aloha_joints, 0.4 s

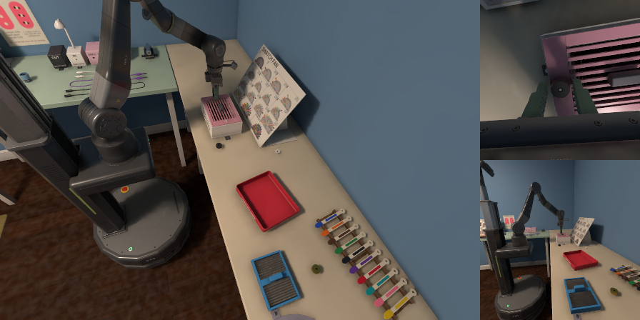R joints -25 37 88 0 55 -148, 527 148 97, 0 0 -100, -11 -99 0, 37. Torso joints 411. Base. Camera 255 -737 749, 28 56 -78, 93 -37 7
[-0.441, 0.638, 1.537, -0.002, 0.963, -2.592, 0.34, 0.411, 0.000, 0.000, 0.000]

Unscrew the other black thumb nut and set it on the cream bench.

[-0.442, 0.640, 1.538, -0.002, 0.964, -1.678, 0.34, 0.411, 0.000, 0.000, 0.000]
